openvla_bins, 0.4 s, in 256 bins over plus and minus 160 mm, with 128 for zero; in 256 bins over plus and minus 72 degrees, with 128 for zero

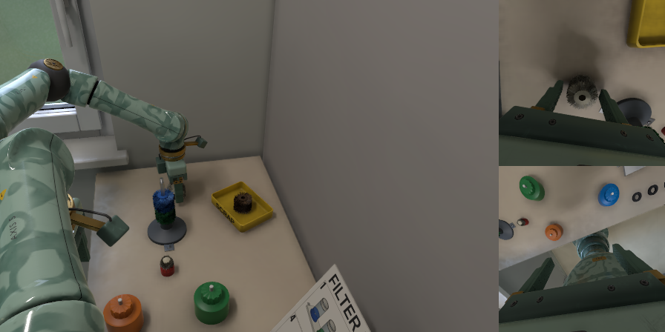R -245 169 558, -5 79 61, 8 61 -79, 110. L -206 67 1146, -4 80 60, 34 58 -74, 68. Base. Camera 786, 5 -79 -61

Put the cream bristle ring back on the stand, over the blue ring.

128 128 128 128 128 128 255 128 128 128 128 128 128 79 128 128 128
